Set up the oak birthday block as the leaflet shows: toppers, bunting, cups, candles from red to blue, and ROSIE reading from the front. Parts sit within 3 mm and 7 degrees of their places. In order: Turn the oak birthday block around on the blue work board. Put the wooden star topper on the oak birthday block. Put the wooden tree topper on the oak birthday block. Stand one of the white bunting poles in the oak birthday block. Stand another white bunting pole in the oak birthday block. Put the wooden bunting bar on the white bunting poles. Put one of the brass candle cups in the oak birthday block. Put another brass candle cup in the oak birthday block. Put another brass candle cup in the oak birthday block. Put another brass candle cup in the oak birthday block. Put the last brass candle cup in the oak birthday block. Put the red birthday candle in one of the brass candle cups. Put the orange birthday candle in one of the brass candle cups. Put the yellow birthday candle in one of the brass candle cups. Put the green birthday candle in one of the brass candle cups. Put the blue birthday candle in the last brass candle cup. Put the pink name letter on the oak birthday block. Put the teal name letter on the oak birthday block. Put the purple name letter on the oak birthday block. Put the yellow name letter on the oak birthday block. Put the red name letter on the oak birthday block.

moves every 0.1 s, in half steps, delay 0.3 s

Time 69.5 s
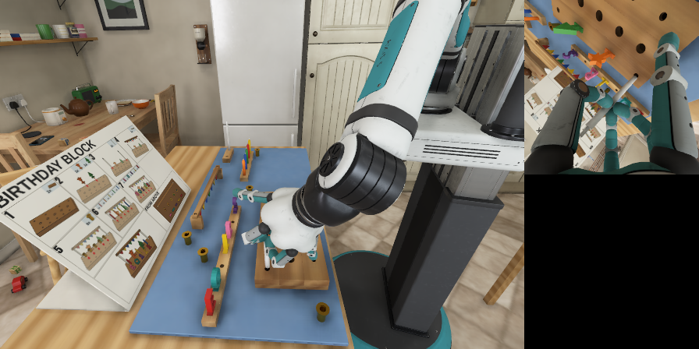C531 R501581336460580545448521417006t500489632i598468642m507508631r493510632l403468642e575469372

R497504503
R497504503
R498502501t500503498r502497498
R501502502
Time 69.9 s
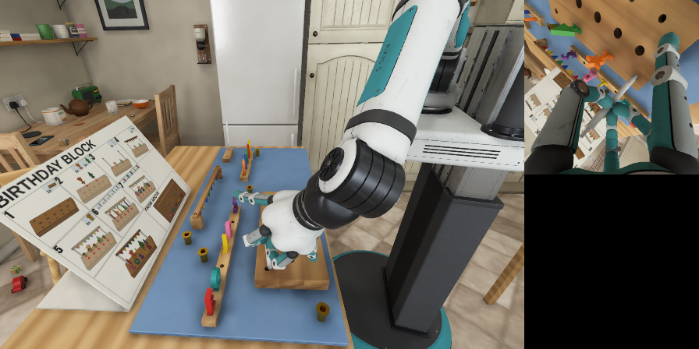C531 R501583336460580545448521417006t500489632i598468642m506507631r493510632l403468642e575469372

R501504502
R503504503
hold
hold
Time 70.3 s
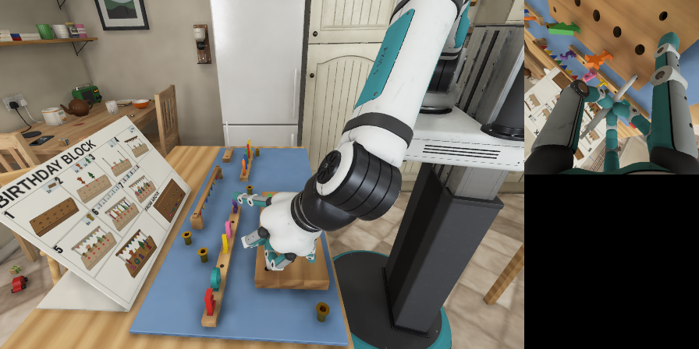C531 R501583336460580545448521417005t500490632i598468642m506507631r493510632l403468642e574470372

R501500502
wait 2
R501496502
R501494502
R498494501r503496497
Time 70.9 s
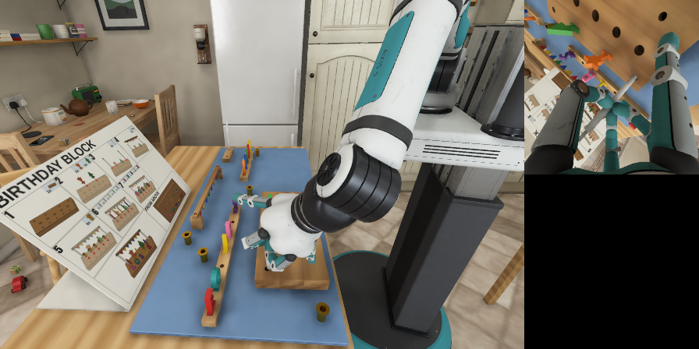C531 R501584336460580545448521417005t500490632i598468642m506507631r493510632l403468642e574470371

R498494501
R497496500
hold
hold
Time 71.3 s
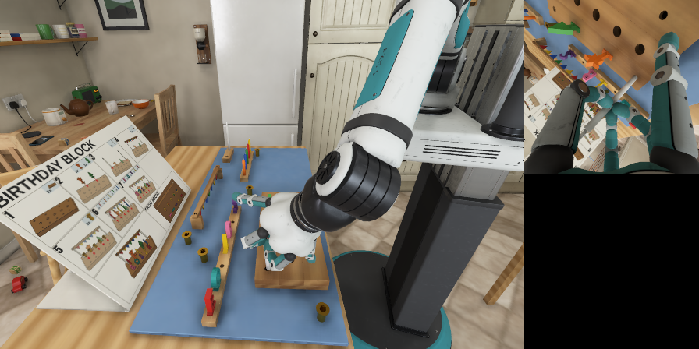C531 R500583336460580545448521417005t500490632i598468642m506507631r493510633l403468642e574470372

R501498502
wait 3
R501498504
hold
hold
R501500502
